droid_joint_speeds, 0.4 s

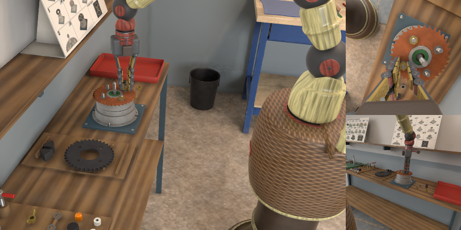R joints 7 26 28 76 3 51 -123, 659 -45 126, 0 1 -100, 92 40 0, 16. Torso joints 247. Base. Camera 373 1166 800, 7 -84 -54, -99 -12 6

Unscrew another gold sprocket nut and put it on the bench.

[0.00, -0.01, 0.00, 0.01, 0.00, -0.01, -0.11, 0.76, 0.000, 0.000, 0.000, 0.000]
